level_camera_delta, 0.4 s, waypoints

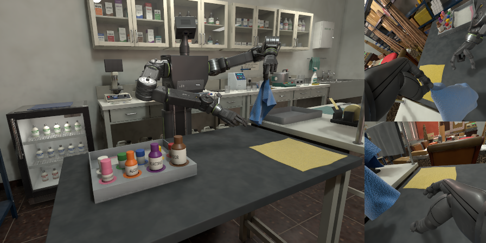R 277 250 978, 70 63 34, 43 0 -90, 66, tips 13 0 104, 20 78 105, 5 79 105, -8 34 55, -18 33 50. L 413 45 1022, -1 100 0, 38 1 93, 0, tips 10 -36 101, 19 -35 103, 7 -45 101, -8 -36 47, -18 -35 43. Base. Camera 327, -1 23 97, 100 4 0

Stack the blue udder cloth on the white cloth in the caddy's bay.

R500499504502500496499t500500500i500500500m500500500r500501499l500500500 L501500499500529500500t507475485i494513492m498510496r500500500l501501501 B500500500
